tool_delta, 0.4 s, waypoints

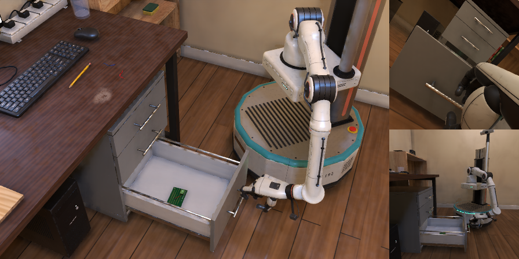R 236 1539 1143, -38 90 19, -82 -43 38, 24, tips 24 35 154, 24 99 157, 9 62 105, -14 57 94, -31 55 84. Camera 1722, 0 69 72, 100 1 0

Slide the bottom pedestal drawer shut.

R500510510501501500501t500500500i500500500m500500500r500500500l501500499
